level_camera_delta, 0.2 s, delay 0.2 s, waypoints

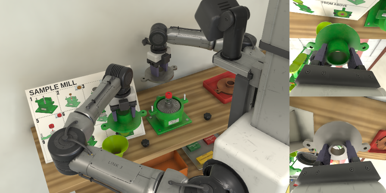R 24 831 1181, 0 100 0, 70 0 71, 44. L -117 823 900, 0 100 0, 96 0 27, 57. Base. Camera 1026, -3 64 77, 100 5 0

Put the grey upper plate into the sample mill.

R524503418500504500490 L499498501500500500490 B500500500
